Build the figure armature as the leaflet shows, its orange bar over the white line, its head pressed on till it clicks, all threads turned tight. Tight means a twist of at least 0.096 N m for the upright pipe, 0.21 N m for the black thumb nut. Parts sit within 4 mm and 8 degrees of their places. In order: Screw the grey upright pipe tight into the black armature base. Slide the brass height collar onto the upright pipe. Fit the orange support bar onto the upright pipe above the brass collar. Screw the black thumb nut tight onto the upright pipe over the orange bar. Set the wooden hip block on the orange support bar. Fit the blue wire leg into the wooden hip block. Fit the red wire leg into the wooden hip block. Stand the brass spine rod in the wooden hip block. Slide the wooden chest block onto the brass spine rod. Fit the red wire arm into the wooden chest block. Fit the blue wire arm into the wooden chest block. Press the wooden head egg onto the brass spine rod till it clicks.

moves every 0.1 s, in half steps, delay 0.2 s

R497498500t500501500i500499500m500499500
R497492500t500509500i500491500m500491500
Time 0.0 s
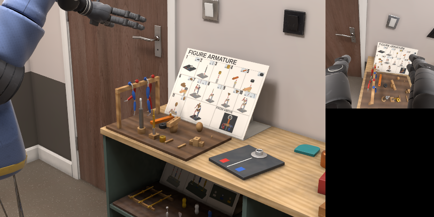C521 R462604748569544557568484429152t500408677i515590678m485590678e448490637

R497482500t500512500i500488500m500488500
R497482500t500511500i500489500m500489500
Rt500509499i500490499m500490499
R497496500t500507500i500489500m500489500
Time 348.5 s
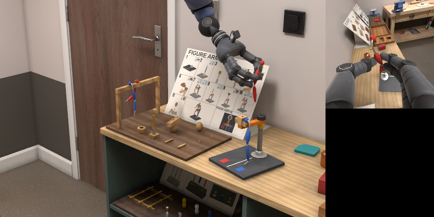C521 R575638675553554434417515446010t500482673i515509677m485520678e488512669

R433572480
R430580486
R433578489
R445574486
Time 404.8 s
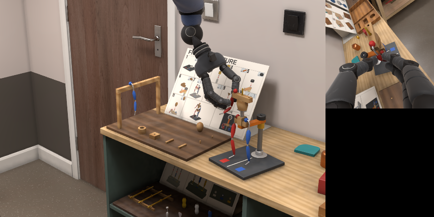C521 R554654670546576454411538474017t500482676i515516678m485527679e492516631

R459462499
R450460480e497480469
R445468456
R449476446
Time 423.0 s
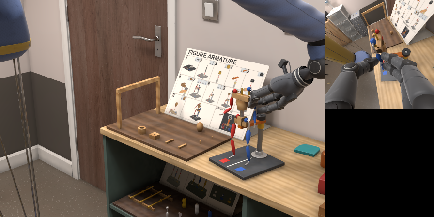C521 R572649642443563552581535546007t500486677i515511679m485519678e527533560

hold
hold
hold
hold
hold
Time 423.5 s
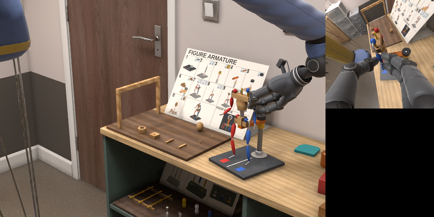C521 R572650643443565551581535546007t500486677i515511679m485520678e527533560

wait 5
R497498500
R499498501
hold
hold
hold
hold
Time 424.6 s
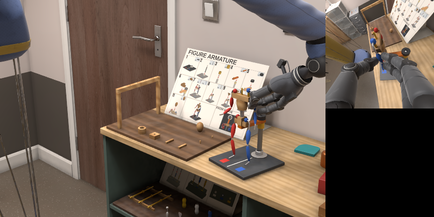C521 R572650643443565551581535546007t500486677i515511679m485520678e527533560

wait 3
R497498500
hold
R496498499
R494498500
R494500500
hold
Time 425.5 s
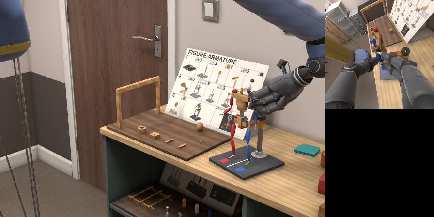C521 R572650643443565551581535546007t500486677i515511679m485520678e527533560

hold
R494498500
R494500500
hold
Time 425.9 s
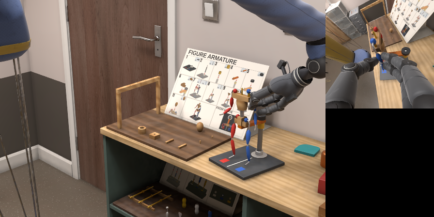C521 R572650642443565551581535546007t500486677i515511679m485520678e527534561

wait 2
R497500500
R497502500
R496504501
R496504501
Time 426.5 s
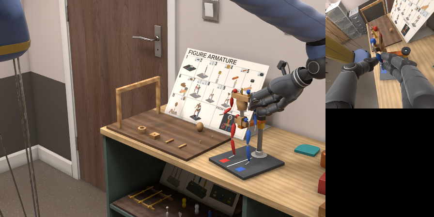C521 R572651642443565551581535546007t500486677i515511679m485520678e527534561

R494504500
R496504499
R496504499
R496502501
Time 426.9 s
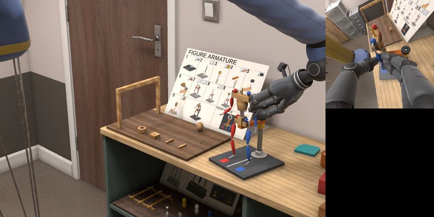C521 R572653642443565551581535546007t500486677i515511679m485520678e527535562

R496500501
hold
hold
hold
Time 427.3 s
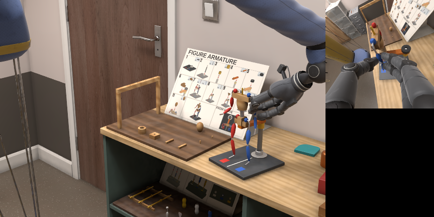C521 R572654642443565551581535546007t500486677i515511679m485520678e527536562

Rt500499500i500499500
Rt500501500i500499500
Rt500499500i500502500m500502500
Rt500498500i500503500m500503500
Rt500496499i500504499m500505500
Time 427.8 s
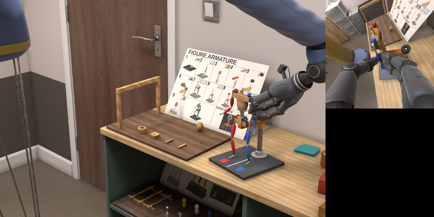C521 R572654642443565551581535546008t500485677i515512679m485520678e527536562

Rt500490499i500511499m500508500
Rt500488500i500513500m500510500
Ri500511500m500506500
Rt500495500m500501500
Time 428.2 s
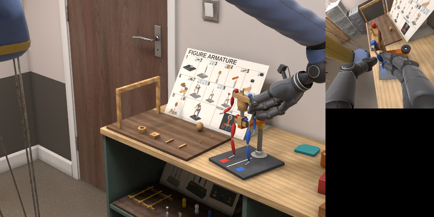C521 R572654642443565551581535546017t500481677i515517678m485524678e527536562

Ri500502500m500497500
hold
R496496499
R499494499
